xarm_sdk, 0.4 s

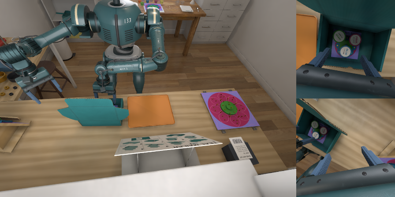R 515 -309 250, 17 17 -97, 69 -72 -1, 90. L 458 -78 112, 30 -4 -95, -8 -100 2, 90. Base. Camera 929 102 774, -59 9 -80, 7 100 6
right.set_servo_cartesian([514.7, -309.0, 249.9, -179.7, -14.2, 43.7])
right.set_gripper_position(692)
left.set_servo_cartesian([457.7, -77.9, 112.2, 179.0, -17.4, -4.5])
left.set_gripper_position(695)
base.move(0.0, 0.0, 0.0)

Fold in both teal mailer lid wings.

right.set_servo_cartesian([522.1, -304.5, 243.9, -179.4, -16.5, 43.6])
left.set_servo_cartesian([472.0, -34.6, 173.9, 179.6, -16.8, -19.5])
base.move(0.1, -0.1, 0.0)
